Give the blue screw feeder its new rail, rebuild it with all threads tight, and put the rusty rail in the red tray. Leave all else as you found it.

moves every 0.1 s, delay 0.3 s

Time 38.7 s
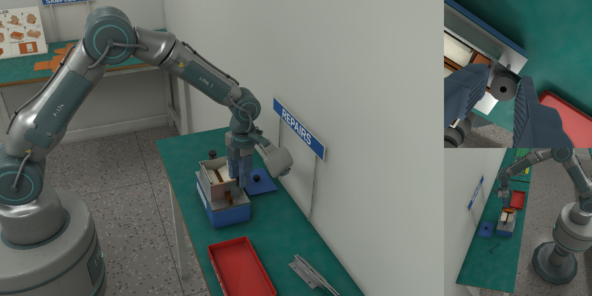C531 R508685504500600500552500415031e434564481

R499499499500499500497
R499499500
R499499501500500499491
hold
R499499499
R499499499500499500494
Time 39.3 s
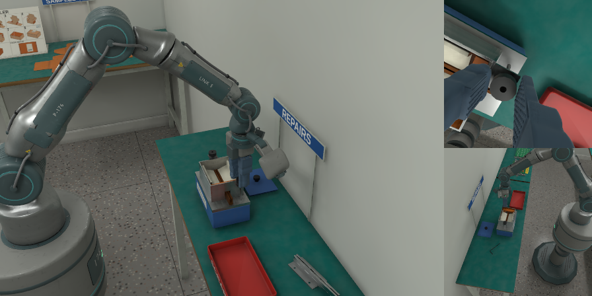C531 R508685504500600500551501414026e434564481

R499499499500496500500
R501499501500477500500
R503499502500456500500
R502499504500447500500
R502499504501445500500
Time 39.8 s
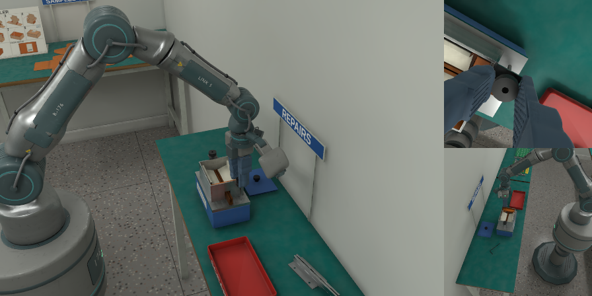C531 R508685504500600500557500418025e434564481

R500499505501445500500
R499499505501445500500
R498499505501446501500
R497499504501446501500
R496499504501445501500
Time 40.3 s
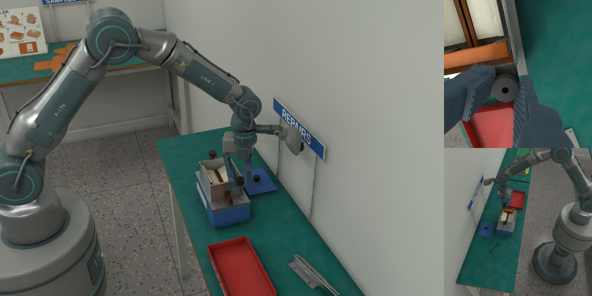C531 R510685507500600499600500505025e435565483

R495499503500445501500
R494499502500445501500
R494499501500445501500
R493499499500445501500
R493499498500446501500
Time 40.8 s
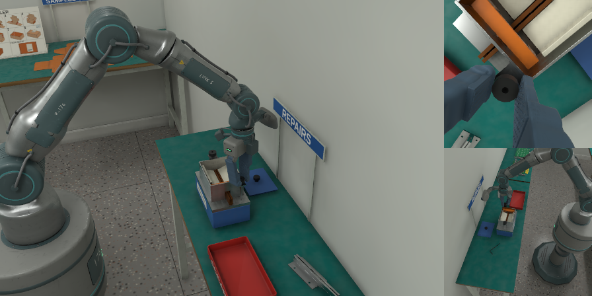C531 R508684510501600500537500593025e434564484

R494499497500446501500
R494499496500445501500
R495499495500445501500
R496499494500445500500
R497499493500445500500
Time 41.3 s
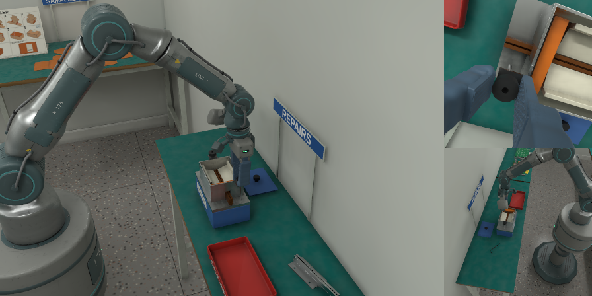C531 R505684510501600500447500585025e432563483

R498499493499446500500
R499499493499446500500
R500499493499445500500
R502499493499445500500
R503499494499446500500
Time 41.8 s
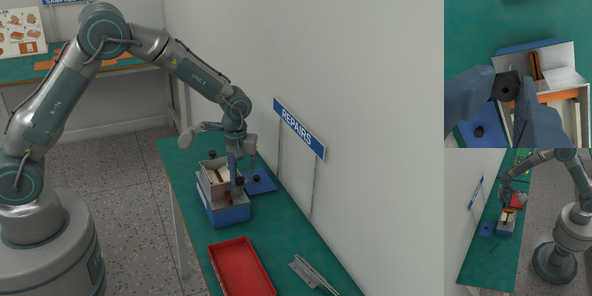C531 R503684507500600501400500496025e432562481

R504499495500446499500
R504499496500445499500
R505499497500445499500
R505499498500449499500
R503499499500469499500
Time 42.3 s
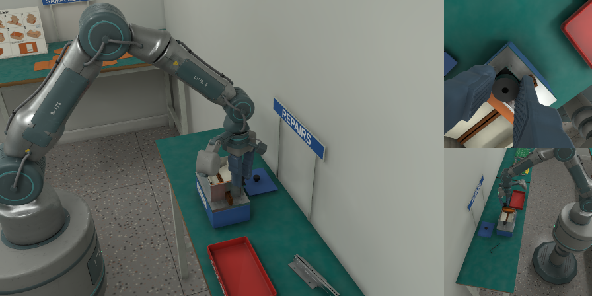C531 R505684504499600501453500412025e433563480

R501499499500489499500
hold
hold
R499499498500501499510
R499499497500505499506
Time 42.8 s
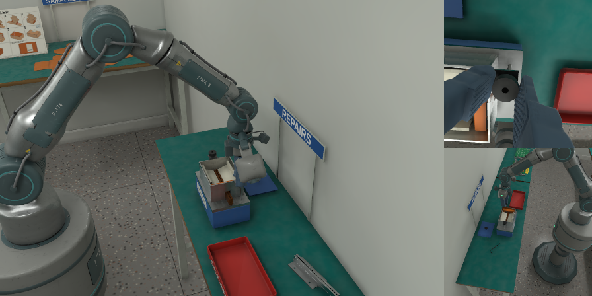C531 R507684504500600500511500401025e434563481

R496499498500524500500
R493498500500544500500
R492498501500553500500
R493498502500555500500
R494499504500555500500
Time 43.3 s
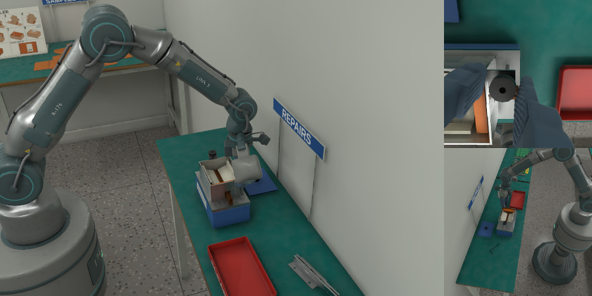C531 R506684503500600500486500401031e433562480

R495499505500555500500
R496499506500555500500
R497499506500554500500
R499499506500554500500
R500499506501555500500
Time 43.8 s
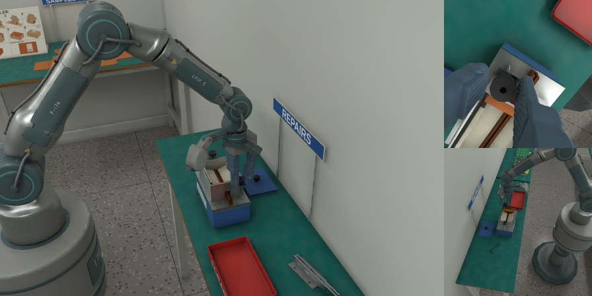C531 R503684506500600500404500472031e431561481

R501499506501555500500
R503498505500555500500
R504498504500555500500
R505499503500554499500
R505499502500554499500
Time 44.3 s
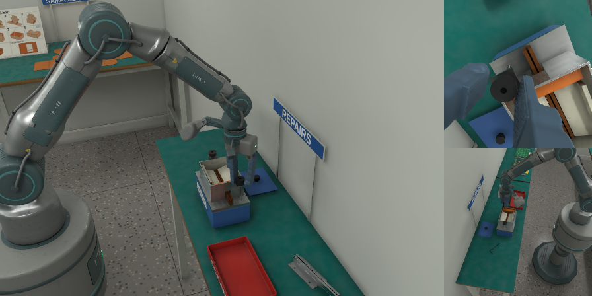C531 R504684509500600499427500569031e432563483

R506499501501555499500
R506498499501555499500
R506498497500555500500
R505499496500554500500
R505499495500554499500
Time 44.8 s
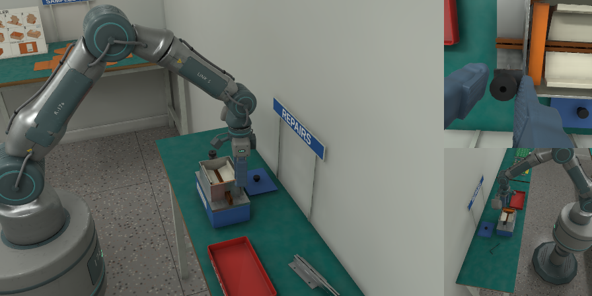C531 R507684510500600500513500599031e434564484

R503499494500555499500
R502499493500555499500
R501499493500554499500
R500498493500554500500
R498498492499555500500
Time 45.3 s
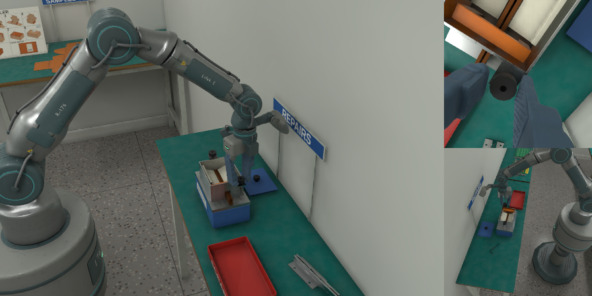C531 R510684508500600500592500539031e435565483

R496499492499555500500
R495499494499554500500
R495498495500551500500
R496498497500532499500
hold
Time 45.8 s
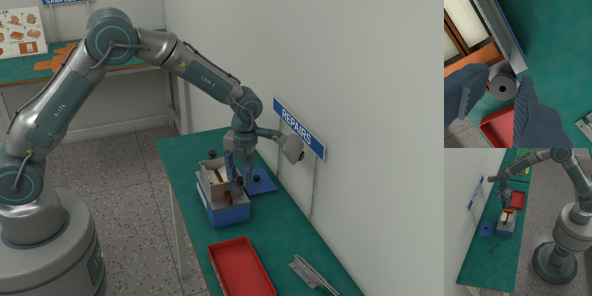C531 R509684504500600500573500432031e435564481

R499499500
hold
hold
hold
R498499500500500501497
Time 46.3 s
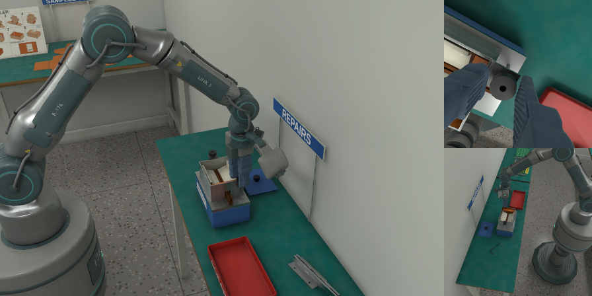C531 R508684504501600500551500414031e434564480

R498499501500500501490
hold
hold
hold
R500498499500497500496
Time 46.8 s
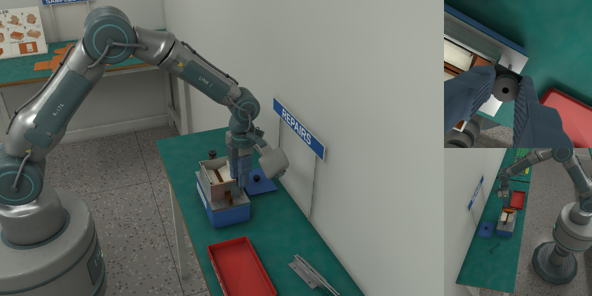C531 R508685504500600500552500414024e434564481

R501498501500477500500
R503498503500456500500
R503498504501447500500
R502498505501445500500
R501498505501445500500
R500498505502445500500
